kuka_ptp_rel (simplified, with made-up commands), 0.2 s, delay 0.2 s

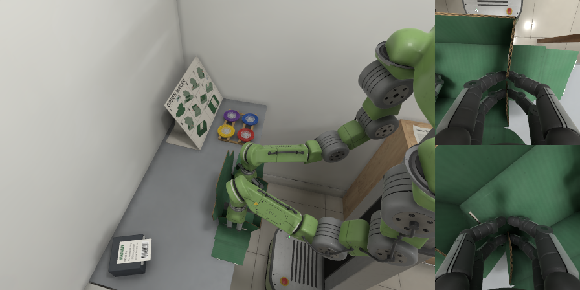R joints -22 -18 50 66 36 -113 3, 455 -50 18, 10 3 -99, 55 83 8, 1, tips 18 -10 144, 18 8 144, -18 9 145, -18 -9 145. L joints -12 -12 37 81 50 -135 -28, 446 118 42, 0 0 -100, 1 100 0, 0, tips 18 6 146, 18 -7 146, -18 -7 146, -18 6 146. Torso joints 758. Base. Camera 401 540 1016, 17 -62 -77, -97 -25 -1

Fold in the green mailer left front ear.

R: PTP_REL {A1 4.55, A2 -3.54, A3 6.09, A4 2.30, A5 11.06, A6 -8.79, A7 -2.37}
R: GRIP(39.9)
R: SET_middle({middle_x 0.0, middle_y -1.6, middle_z 0.1})
R: SET_ring({ring_x 0.0, ring_y 3.6, ring_z 0.4})
L: PTP_REL {A1 -0.23, A2 2.33, A3 -4.21, A4 -0.07, A5 -2.09, A6 3.19, A7 -1.87}
SET_torso({t1 2.5})
